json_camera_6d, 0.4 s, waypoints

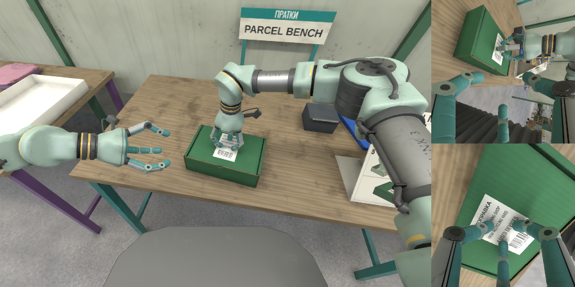R 43 -2 665, 0 66 75, -30 71 -63, 35, tips 0 -25 146, 22 13 147, -22 13 147. L -145 14 511, 83 4 56, 25 -92 -30, 70, tips 0 43 147, 37 -21 147, -37 -22 147. Base. Head 0 48. Camera 589, 0 -67 -75
{"right": {"position": [0.043, -0.002, 0.665], "rotation": [0.952, 0.227, -0.204, -0.305, 0.715, -0.629], "gripper": 0.035, "thumb": [0.000, -0.025, 0.146], "index": [0.022, 0.013, 0.147], "middle": [-0.022, 0.013, 0.147]}, "left": {"position": [-0.145, 0.014, 0.511], "rotation": [-0.503, -0.386, 0.773, 0.251, -0.921, -0.297], "gripper": 0.070, "thumb": [0.000, 0.043, 0.147], "index": [0.037, -0.021, 0.147], "middle": [-0.037, -0.022, 0.147]}, "base": [0.000, 0.000, 0.000], "head": [0.000, 0.838]}

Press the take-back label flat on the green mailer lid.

{"right": {"position": [0.037, 0.010, 0.652], "rotation": [0.953, 0.226, -0.204, -0.305, 0.714, -0.630], "gripper": 0.035, "thumb": [0.000, -0.025, 0.147], "index": [0.023, 0.013, 0.147], "middle": [-0.022, 0.013, 0.147]}, "left": {"position": [-0.145, 0.014, 0.511], "rotation": [-0.504, -0.388, 0.772, 0.253, -0.921, -0.298], "gripper": 0.069, "thumb": [0.000, 0.043, 0.147], "index": [0.037, -0.021, 0.147], "middle": [-0.037, -0.022, 0.147]}, "base": [0.000, 0.000, 0.000], "head": [0.000, 0.838]}
